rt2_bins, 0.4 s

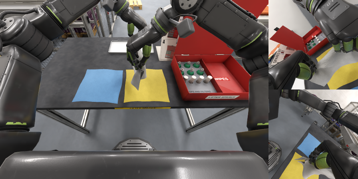R 385 -14 215, -1 1 -100, 1 100 1, 0, tips 15 38 125, 22 51 126, 5 51 126, -12 47 122, -28 49 110. L 539 -13 215, 0 -1 -100, 0 100 -1, 0, tips 17 -45 121, 18 -56 127, 3 -43 123, -12 -47 122, -28 -49 109. Base. Head 0 55. Camera 96 0 471, 57 0 -82, 0 -100 0

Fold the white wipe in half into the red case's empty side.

0 128 128 128 128 128 128 255 128 128 128 128 128 128 128 128 128 128 128 128 128 128 128 128 128 128 128 128 128 255 128 128 128 128 128 128 128 128 128 128 128 128 128 128 128 128 31 128 128 128
